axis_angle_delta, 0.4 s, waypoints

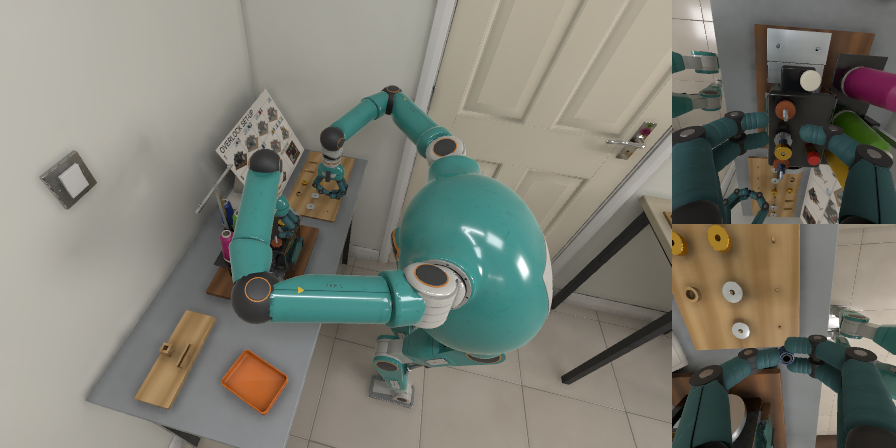R 428 -206 94, 0 0 -100, -100 -7 0, 4, tips 0 -12 129, 12 9 130, -12 10 130. L 490 92 203, 0 -1 -100, 100 8 0, 30, tips 0 24 129, 12 -23 131, -12 -23 131. Base. Camera 179 618 918, 17 -64 -75, -95 -30 4

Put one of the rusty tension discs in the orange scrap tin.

right position: -0.6 -2.7 -4.3; rotation: 0.49 -0.81 -0.30 0.1; gripper: 0.0; thumb: 0.0 0.5 -0.3; index: 0.0 -0.4 -0.2; middle: 0.0 -0.5 -0.3
left position: 0.0 0.0 0.0; rotation: 0.65 0.76 0.03 0.1; gripper: 3.0; thumb: 0.0 0.0 0.0; index: 0.0 0.0 0.0; middle: 0.0 0.0 0.0
base: 0.0 0.0 0.0
